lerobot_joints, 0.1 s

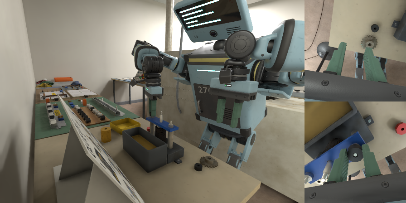R joints 134 20 -112 99 109 -74 93, 472 -65 155, 0 0 -100, -36 -93 0, 25. L joints 128 55 -95 116 -78 93 -119, 438 256 208, 1 -1 -100, 1 -100 1, 32. Torso joints 446. Base. Camera 874 472 369, -58 -78 -24, -80 59 2
{"right_j1.pos": 133.6, "right_j2.pos": 19.8, "right_j3.pos": -112.1, "right_j4.pos": 98.8, "right_j5.pos": 108.8, "right_j6.pos": -73.6, "right_j7.pos": 93.1, "right_grip.pos": 23, "left_j1.pos": 128.1, "left_j2.pos": 55.5, "left_j3.pos": -94.8, "left_j4.pos": 115.6, "left_j5.pos": -78.4, "left_j6.pos": 92.7, "left_j7.pos": -119.4, "left_grip.pos": 29, "t1.pos": 446.3, "forward.pos": 0.0, "left.pos": 0.0, "turn_left.pos": 0.0}

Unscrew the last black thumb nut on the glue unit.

{"right_j1.pos": 130.6, "right_j2.pos": 21.2, "right_j3.pos": -108.6, "right_j4.pos": 99.2, "right_j5.pos": 106.1, "right_j6.pos": -76.0, "right_j7.pos": 64.5, "right_grip.pos": 15, "left_j1.pos": 128.0, "left_j2.pos": 55.4, "left_j3.pos": -94.9, "left_j4.pos": 115.7, "left_j5.pos": -78.5, "left_j6.pos": 92.6, "left_j7.pos": -119.3, "left_grip.pos": 29, "t1.pos": 447.4, "forward.pos": -0.1, "left.pos": -0.1, "turn_left.pos": 0.0}
